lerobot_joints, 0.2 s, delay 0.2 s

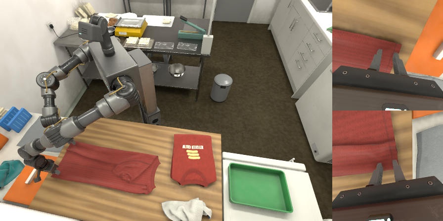R joints 84 -13 -125 65 -57 8 -58, 518 30 42, 0 0 -100, 76 -65 0, 27. L joints 82 3 -131 39 -55 25 6, 656 192 42, 0 0 -100, 75 -66 0, 29. Torso joints 899. Base. Camera 190 880 1143, -29 -53 -79, -86 51 -3
{"right_j1.pos": 83.9, "right_j2.pos": -12.6, "right_j3.pos": -124.9, "right_j4.pos": 64.6, "right_j5.pos": -57.0, "right_j6.pos": 8.2, "right_j7.pos": -58.0, "right_grip.pos": 25, "left_j1.pos": 81.6, "left_j2.pos": 2.5, "left_j3.pos": -130.9, "left_j4.pos": 39.0, "left_j5.pos": -54.9, "left_j6.pos": 24.5, "left_j7.pos": 6.5, "left_grip.pos": 26, "t1.pos": 899.4, "forward.pos": 0.0, "left.pos": 0.0, "turn_left.pos": 0.0}

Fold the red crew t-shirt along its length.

{"right_j1.pos": 82.9, "right_j2.pos": -13.1, "right_j3.pos": -125.6, "right_j4.pos": 63.0, "right_j5.pos": -56.4, "right_j6.pos": 8.2, "right_j7.pos": -58.7, "right_grip.pos": 25, "left_j1.pos": 80.3, "left_j2.pos": 1.2, "left_j3.pos": -132.1, "left_j4.pos": 35.9, "left_j5.pos": -54.2, "left_j6.pos": 25.8, "left_j7.pos": 6.0, "left_grip.pos": 26, "t1.pos": 899.4, "forward.pos": 0.0, "left.pos": 0.0, "turn_left.pos": 0.0}
